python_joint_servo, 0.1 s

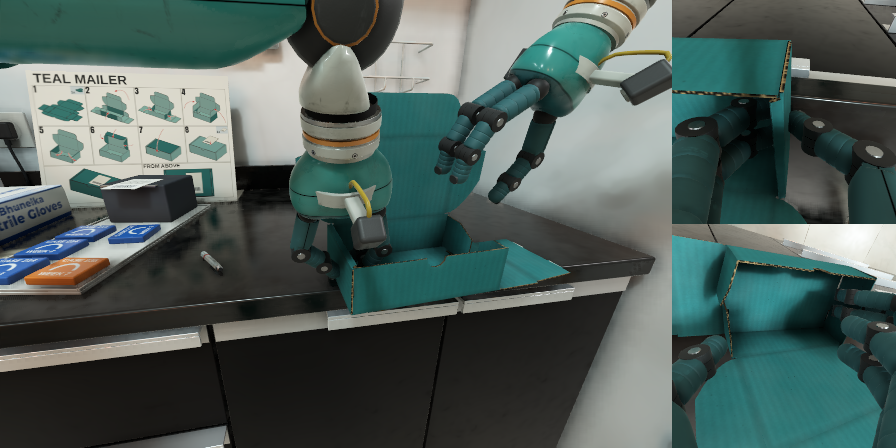R joints 75 71 -50 102 105 -75 -68, 490 -183 126, 8 45 -89, -44 82 37, 85, tips 0 -52 146, 12 50 147, -12 49 147. L joints 90 30 -74 102 62 -86 8, 473 -28 28, 35 -4 -94, -12 99 -8, 0, tips 0 9 143, 12 -8 145, -12 -7 143. Torso joints 470. Base. Head -3 20. Camera 200 -5 181, 94 -5 -34, -6 -100 0
right.servo_j([1.304, 1.235, -0.876, 1.780, 1.829, -1.314, -1.195])
right.gripper.move(0.085)
right.move_thumb(0.000, -0.052, 0.146)
right.move_index(0.012, 0.050, 0.147)
right.move_middle(-0.012, 0.049, 0.147)
left.servo_j([1.570, 0.529, -1.283, 1.774, 1.078, -1.509, 0.133])
left.gripper.move(0.000)
left.move_thumb(0.000, 0.009, 0.143)
left.move_index(0.012, -0.008, 0.145)
left.move_middle(-0.012, -0.007, 0.143)
torso.move(0.470)
base.move(0.000, 0.000, 0.000)
head.move(-0.058, 0.351)

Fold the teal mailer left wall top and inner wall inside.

right.servo_j([1.312, 1.214, -0.886, 1.801, 1.798, -1.281, -1.055])
right.gripper.move(0.078)
right.move_thumb(0.000, -0.050, 0.146)
right.move_index(0.012, 0.045, 0.147)
right.move_middle(-0.012, 0.044, 0.147)
left.servo_j([1.567, 0.529, -1.287, 1.772, 1.074, -1.506, 0.132])
left.move_thumb(0.000, -0.011, 0.133)
left.move_index(0.012, 0.007, 0.138)
left.move_middle(-0.012, 0.016, 0.128)
